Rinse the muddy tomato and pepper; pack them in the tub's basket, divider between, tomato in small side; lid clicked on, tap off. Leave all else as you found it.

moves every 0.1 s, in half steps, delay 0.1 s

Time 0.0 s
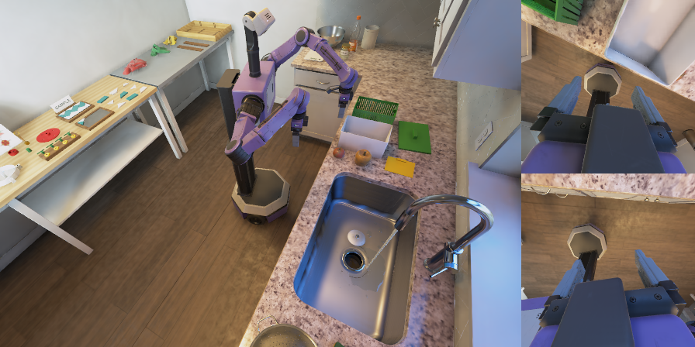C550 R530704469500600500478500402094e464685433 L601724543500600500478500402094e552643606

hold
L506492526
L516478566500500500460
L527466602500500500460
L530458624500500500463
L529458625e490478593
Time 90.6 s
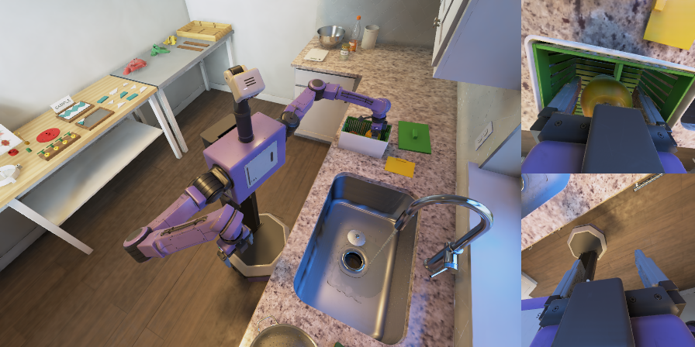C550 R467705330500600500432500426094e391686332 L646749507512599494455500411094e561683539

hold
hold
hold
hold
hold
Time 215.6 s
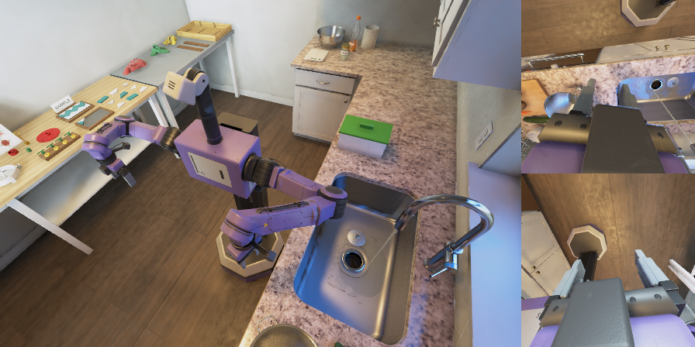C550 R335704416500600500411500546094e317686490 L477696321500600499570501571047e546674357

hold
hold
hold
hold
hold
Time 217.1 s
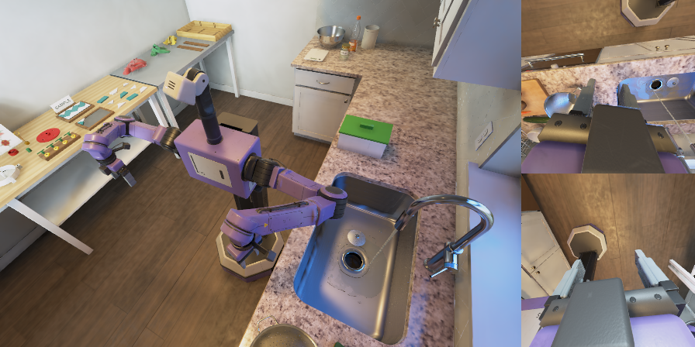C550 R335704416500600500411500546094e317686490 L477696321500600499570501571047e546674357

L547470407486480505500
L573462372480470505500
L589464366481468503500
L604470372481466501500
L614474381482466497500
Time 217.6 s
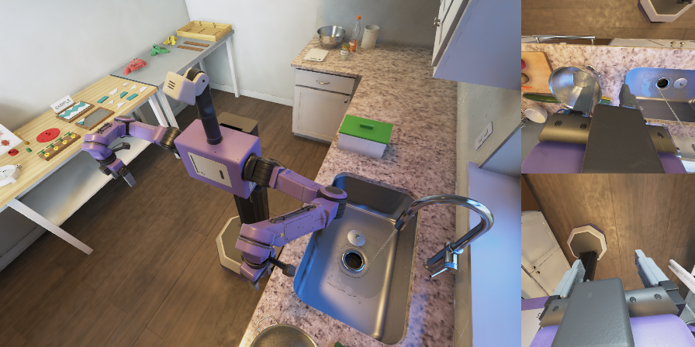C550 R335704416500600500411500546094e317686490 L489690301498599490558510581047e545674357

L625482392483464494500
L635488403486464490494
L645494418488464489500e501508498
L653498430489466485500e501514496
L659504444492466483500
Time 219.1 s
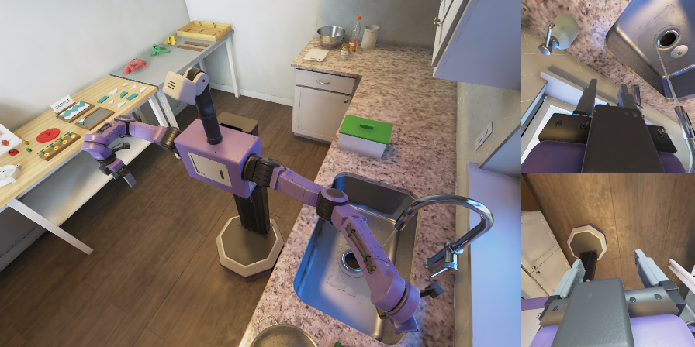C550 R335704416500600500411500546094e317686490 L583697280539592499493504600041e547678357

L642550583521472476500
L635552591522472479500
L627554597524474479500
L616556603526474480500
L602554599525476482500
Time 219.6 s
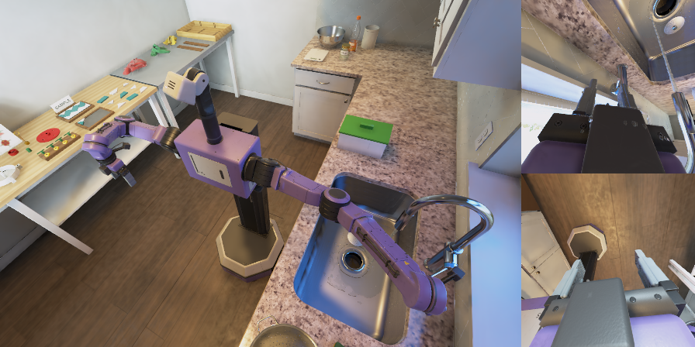C550 R335704416500600500411500546094e317686490 L611708298550584522473491596041e550682360

L573540575520482487500
L542524544
hold
hold
hold
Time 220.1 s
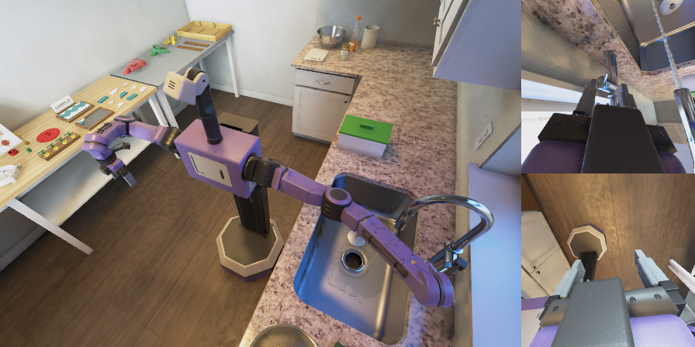C550 R335704416500600500411500546094e317686490 L623714310553577536463483591041e552685362

hold
hold
hold
hold
hold
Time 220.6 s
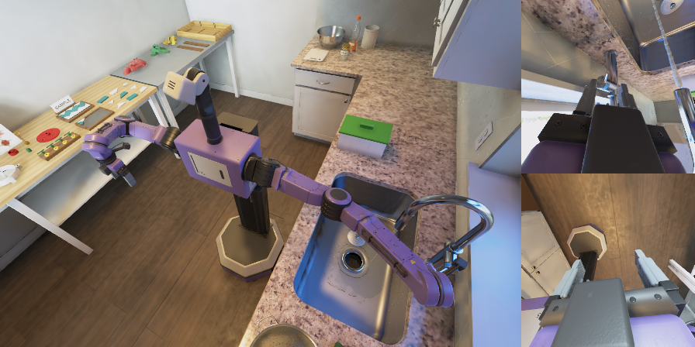C550 R335704416500600500411500546094e317685490 L623714310553577535463483592041e552685363

hold
hold
hold
hold
hold
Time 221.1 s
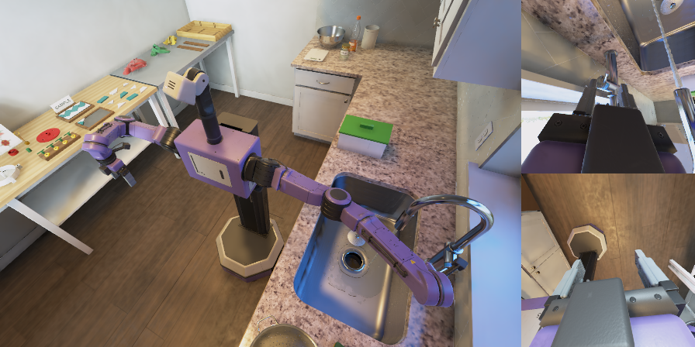C550 R335704416500600500411500546094e317685490 L623714310553577535463483592041e552685363

hold
hold
hold
hold
hold
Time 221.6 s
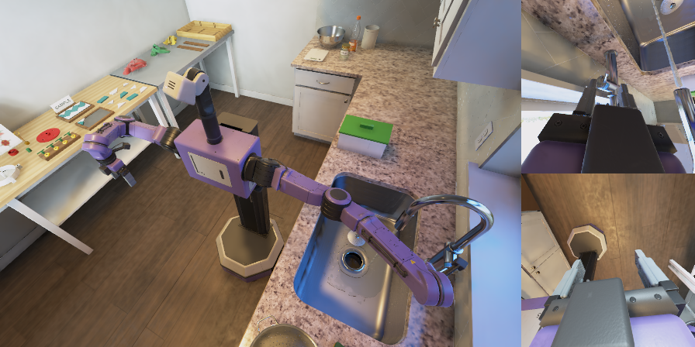C550 R335704416500600500411500546094e317685490 L623714310553577535463483592041e552685363

hold
hold
hold
hold
hold
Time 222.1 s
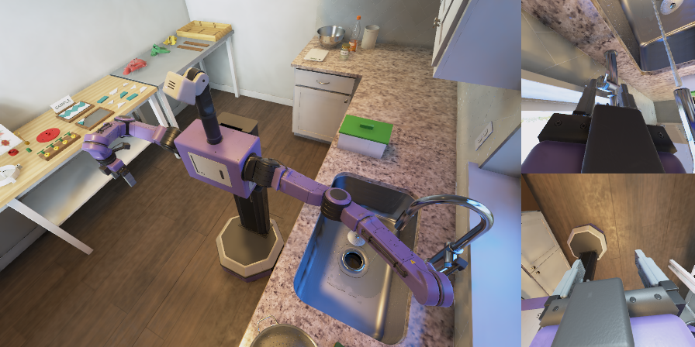C550 R335704416500600500411500546094e317685490 L623714310553577535463483592041e552685363

hold
hold
hold
hold
hold
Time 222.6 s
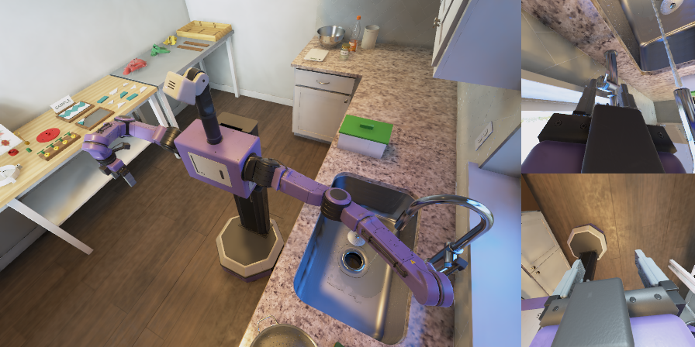C550 R335704416500600500411500546094e317685490 L623714310553577535463483592041e552685363

hold
hold
hold
hold
hold
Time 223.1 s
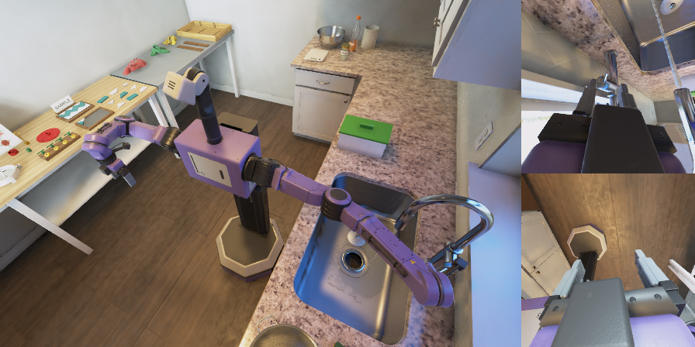C550 R335704416500600500411500546094e317685490 L623714310553577535463483592041e552685363

hold
hold
hold
hold
hold
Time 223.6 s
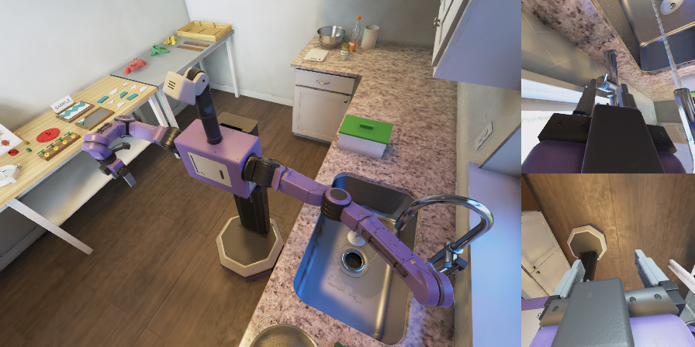C550 R335704416500600500411500546094e317685490 L623714310553577535463483592041e552685363

hold
hold
hold
hold
hold
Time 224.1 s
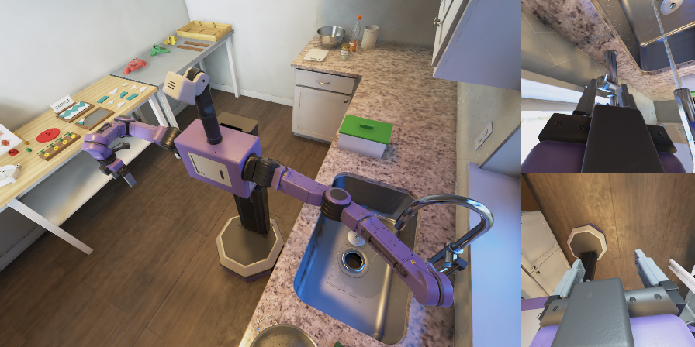C550 R335704416500600500411500546094e317685490 L623714310553577535463483592041e552685363

L516522508500500500496
L533544517
L543558524
L541556523
L536550522
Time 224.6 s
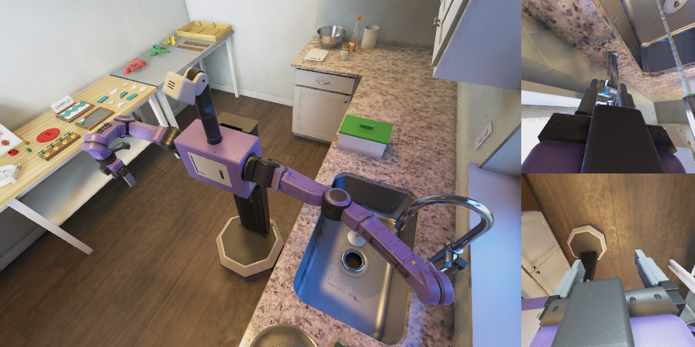C550 R335704416500600500411500546094e317686490 L628721313553577536463483591037e553687363

L530542520
L521530514
L514520508
hold
hold
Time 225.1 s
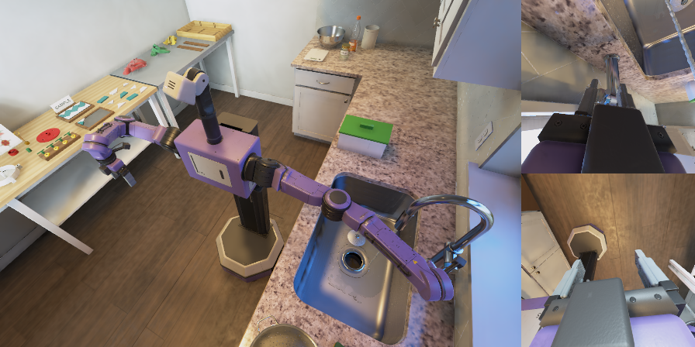C550 R335704416500600500411500546094e317686490 L633728316553577536463483591037e553689364

hold
L499498502500500500464
hold
hold
L500500500
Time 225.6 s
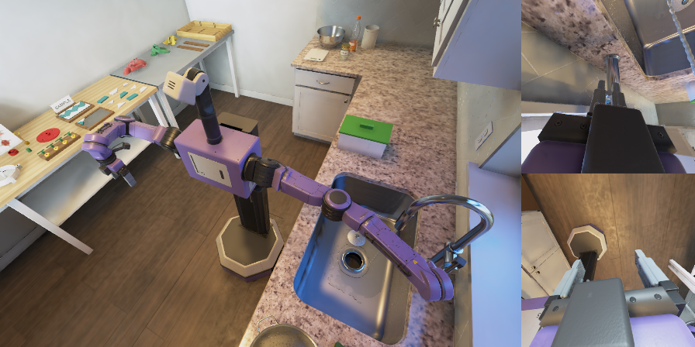C550 R335704416500600500411500546094e317686490 L633728316553577535463483592013e553689364

hold
hold
hold
hold
L498502506500512500500
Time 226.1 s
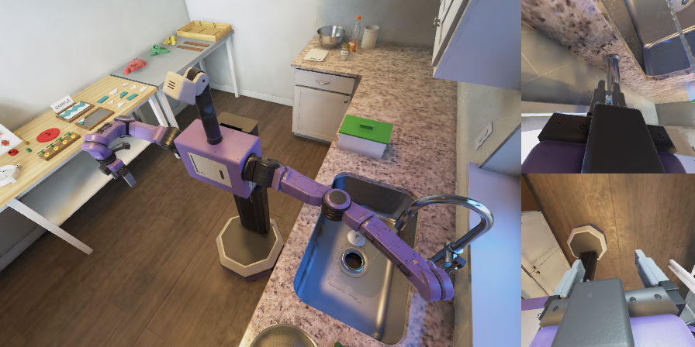C550 R335704416500600500411500546094e317685490 L633728316553577535463483592013e553689364

L497502510500522500500
L496500515500532500500e549552589
L495500519500534500500
L496500522500536500500
L496500522500536500500
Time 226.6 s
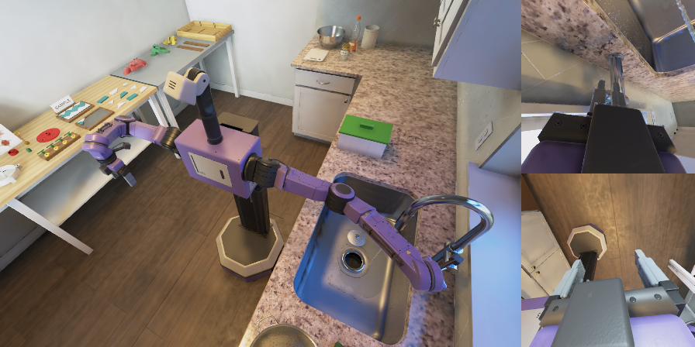C550 R336704416500600500411500546094e317685490 L633728318559577526480483597013e559695375

L496500522500536500500
L498500522500534500500
L499500520500530500500
L499500518500524500500
L498500516500520500500
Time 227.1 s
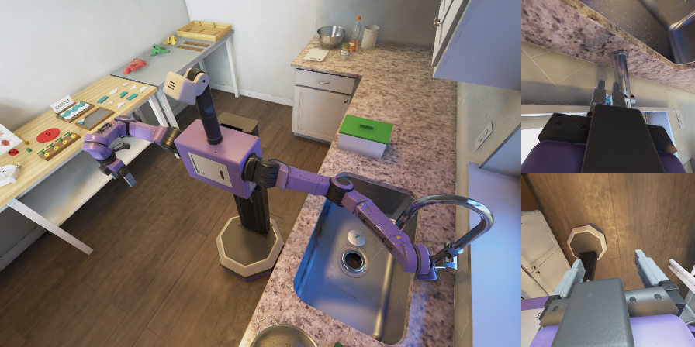C550 R335704416500600500411500546094e317685490 L633728321563577510504484599013e563703389

L498500516500518500500
L498500514
L499500512500508500500
hold
hold
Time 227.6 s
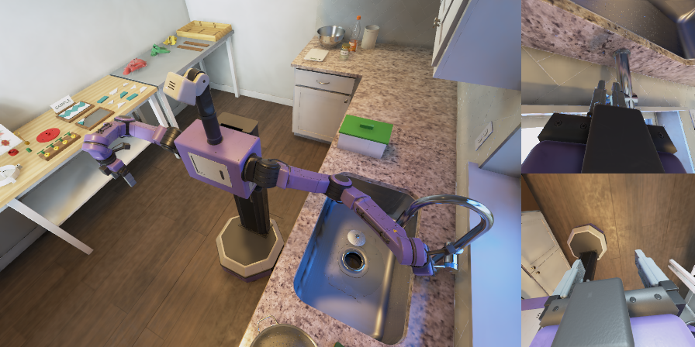C550 R335704416500600500411500546094e317686490 L633728322564577504513484598013e564705395

L497500510
hold
hold
hold
hold
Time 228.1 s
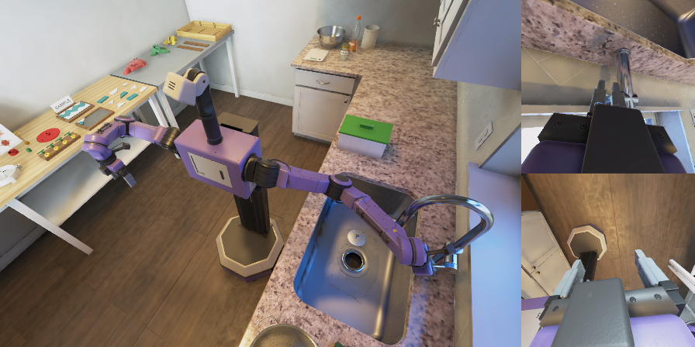C550 R336704415500600500411500546094e317686490 L633728322564577503514484598013e564705395

L497500510502500501500
hold
hold
hold
hold
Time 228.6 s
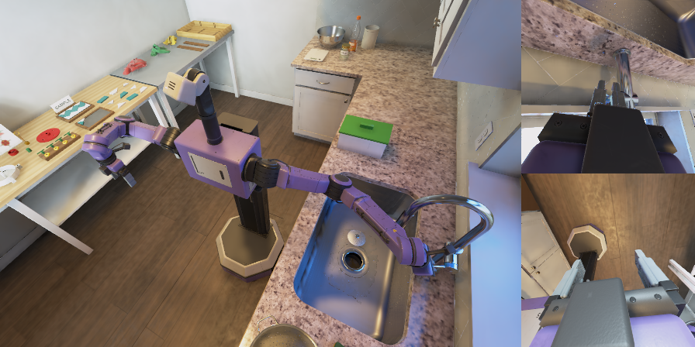C550 R336704415500600500411500546094e317686490 L633728322564577503514484598013e564705395

hold
hold
hold
hold
hold
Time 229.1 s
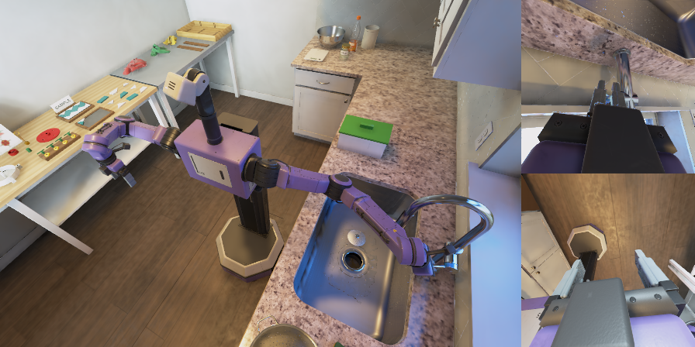C550 R336704415500600500411500546094e317686490 L633728322564577504514484598013e564705395

hold
hold
hold
hold
hold
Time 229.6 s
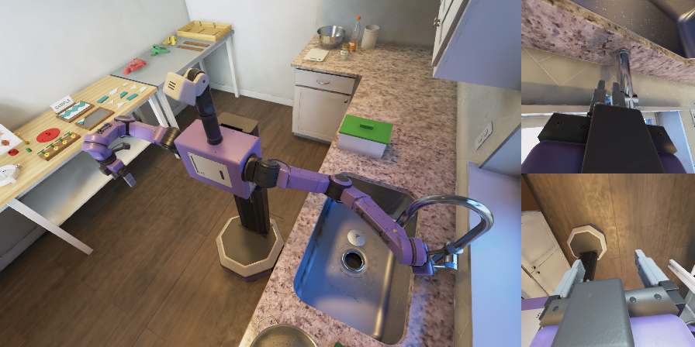C550 R336704415500600500411500546094e317686490 L633728322564577504514484598013e564705395

hold
hold
hold
L498500508502496501523
L496498507502494501500
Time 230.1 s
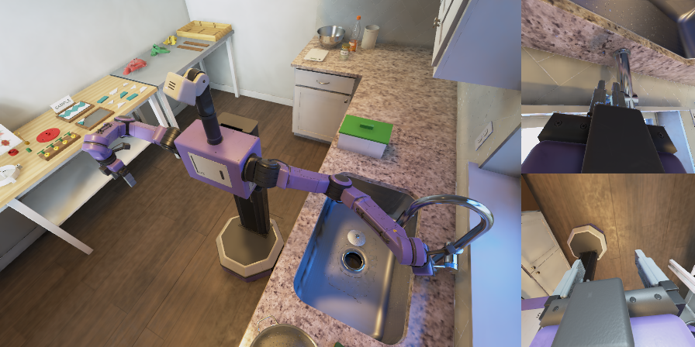C550 R336704415500600500411500546094e317686490 L633728322564577504514484598014e564705395

L481478501500494500500
L466460495
L451444491e498504493
L446436492
L443434496
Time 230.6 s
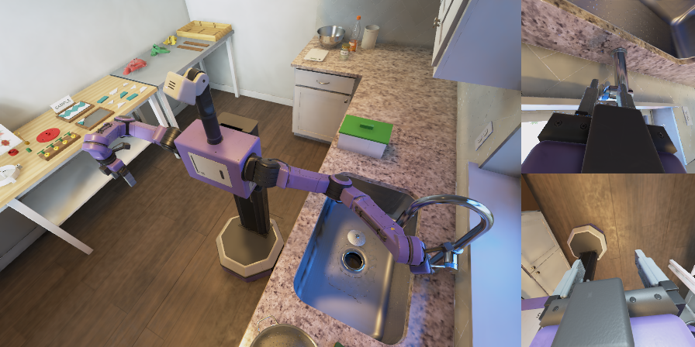C550 R335704416500600500411500546094e317686490 L627722322564577506511484598036e564705394

L447436497
L463456499
hold
hold
L500498500
